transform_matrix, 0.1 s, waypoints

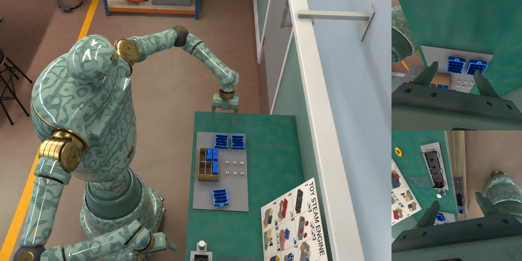R 404 -341 961, 27 22 -94, -88 -34 -33, 85. L 458 330 893, 6 -38 -92, 99 13 1, 85. Base. Camera 641 -751 2234, -17 59 -79, 96 29 1
right matrix: 0.388 -0.880 0.273 0.404 -0.916 -0.337 0.216 -0.341 -0.098 -0.334 -0.938 0.961; gripper: 0.085
left matrix: -0.120 0.991 0.058 0.458 0.914 0.133 -0.383 0.330 -0.387 0.007 -0.922 0.893; gripper: 0.085
base: 0.000 0.000 0.000

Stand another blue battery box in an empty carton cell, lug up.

right matrix: 0.380 -0.882 0.280 0.404 -0.920 -0.330 0.210 -0.341 -0.093 -0.337 -0.937 0.961
left matrix: -0.167 0.981 0.095 0.460 0.881 0.191 -0.433 0.334 -0.443 0.011 -0.897 0.870
